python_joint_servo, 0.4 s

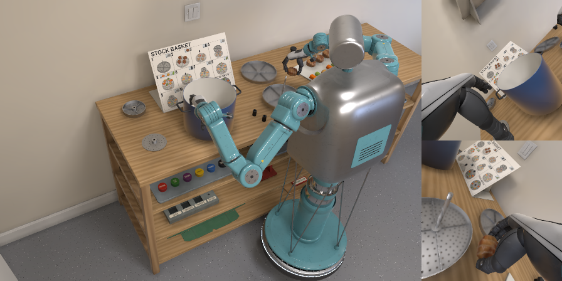R joints 84 50 -82 112 60 -59 35, 517 -155 948, 0 0 -100, 84 53 0, 47, tips 16 11 124, 21 73 125, 4 73 125. L joints -13 44 81 122 90 -97 -18, 292 520 1092, 34 -6 -94, -93 16 -34, 96, tips 15 12 123, 21 -106 124, 4 -106 125. Torso joints 296. Base. Camera -748 1096 2128, 61 -37 -70, -50 -87 3
right.servo_j([1.458, 0.873, -1.437, 1.955, 1.049, -1.023, 0.604])
right.gripper.move(0.047)
right.move_thumb(0.016, 0.011, 0.124)
right.move_index(0.021, 0.073, 0.125)
right.move_middle(0.004, 0.073, 0.125)
left.servo_j([-0.219, 0.770, 1.409, 2.126, 1.575, -1.689, -0.318])
left.gripper.move(0.096)
left.move_thumb(0.015, 0.012, 0.123)
left.move_index(0.021, -0.106, 0.124)
left.move_middle(0.004, -0.106, 0.125)
torso.move(0.296)
base.move(0.000, 0.000, 0.000)

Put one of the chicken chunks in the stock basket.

right.servo_j([1.418, 0.770, -1.488, 1.986, 1.013, -0.970, 0.544])
right.gripper.move(0.032)
right.move_thumb(0.015, 0.022, 0.123)
right.move_index(0.021, 0.066, 0.124)
right.move_middle(0.004, 0.069, 0.124)
left.servo_j([-0.219, 0.769, 1.409, 2.128, 1.575, -1.689, -0.318])
